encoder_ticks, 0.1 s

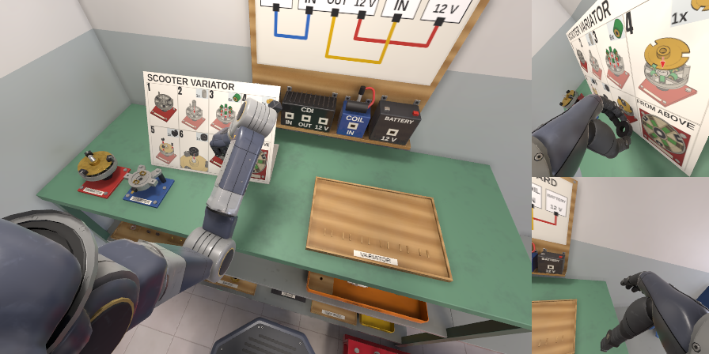R joints 97 50 -26 131 71 -100 27, 338 -410 1130, 46 15 -87, 81 -46 36, 96, tips 15 -12 123, 21 106 124, 4 106 125, -13 107 122, -28 104 102. L joints -6 36 -1 88 -37 -108 58, 533 264 908, 0 -1 -100, -37 -93 0, 24, tips 15 -27 124, 24 -67 125, 6 -66 125, -10 -42 56, -22 -42 50. Torso joints 568. Base. Head 18 52. Camera 105 22 1423, 59 19 -78, 31 -95 0
3150,2619,1755,3533,2859,914,2356,96,15,-12,123,21,106,124,4,106,125,-13,107,122,-28,104,102,1984,2454,2037,3050,1631,817,2707,24,15,-27,124,24,-67,125,6,-66,125,-10,-42,56,-22,-42,50,568,0,0,2048,2253,2635

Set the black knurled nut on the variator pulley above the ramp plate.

3150,2619,1755,3533,2859,914,2356,96,15,-12,123,21,106,124,4,106,125,-13,107,122,-28,104,102,2040,2470,2060,3040,1616,824,2683,10,17,-47,118,23,-57,122,6,-57,122,-10,-43,56,-22,-41,51,568,0,0,2048,2252,2634
